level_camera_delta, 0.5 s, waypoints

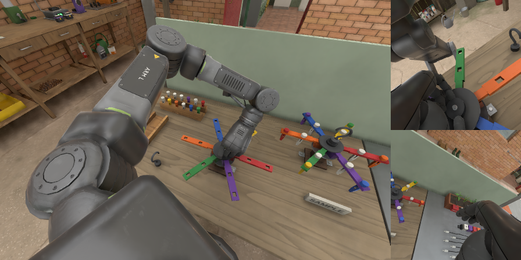R 494 80 11, 0 100 0, 71 0 71, 96, tips 15 -12 123, 21 106 124, 4 106 125, -13 107 122, -28 104 102. L 95 483 319, -15 98 11, 55 -1 83, 17, tips 17 -24 107, 17 -68 108, 6 -44 65, -10 -42 57, -21 -41 52. Base. Head 45 48. Camera 590, -1 75 66, 100 2 0

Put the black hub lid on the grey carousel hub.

R500500500500500500500 L499499500500500500501t500501500i500499500m500500499r499499499l500499500 B500500500 E499500
